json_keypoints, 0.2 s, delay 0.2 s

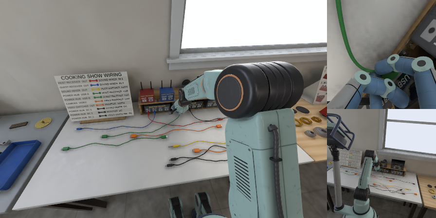R 584 17 27, 40 0 -92, 92 0 40, 17, tips 0 27 99, 9 -7 127, -8 -7 127. Base. Head -8 45. Camera 59 199 596, 70 -10 -71, -14 -99 0
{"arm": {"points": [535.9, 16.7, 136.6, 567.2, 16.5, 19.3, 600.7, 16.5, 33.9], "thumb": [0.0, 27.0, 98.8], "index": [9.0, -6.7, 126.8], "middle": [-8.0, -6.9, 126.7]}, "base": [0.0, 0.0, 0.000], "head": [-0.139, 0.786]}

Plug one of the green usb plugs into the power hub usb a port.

{"arm": {"points": [524.8, 17.0, 135.7, 563.8, 16.9, 21.8, 582.1, 16.9, 29.8], "thumb": [0.0, 27.8, 102.0], "index": [2.6, -4.4, 124.6], "middle": [-0.1, -1.0, 125.1]}, "base": [0.1, 0.0, 0.000], "head": [-0.139, 0.788]}
